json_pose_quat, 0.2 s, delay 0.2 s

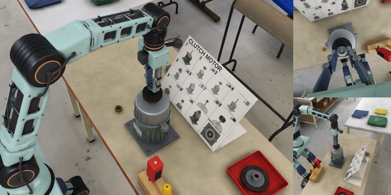R 534 56 326, 0 0 -100, 0 -100 0, 32. Base. Camera 140 -520 1130, 33 52 -79, 84 -54 0
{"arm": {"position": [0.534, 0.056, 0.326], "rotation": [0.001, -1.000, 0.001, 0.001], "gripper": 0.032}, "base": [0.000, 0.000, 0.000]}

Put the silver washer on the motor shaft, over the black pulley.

{"arm": {"position": [0.534, 0.057, 0.308], "gripper": 0.024}}
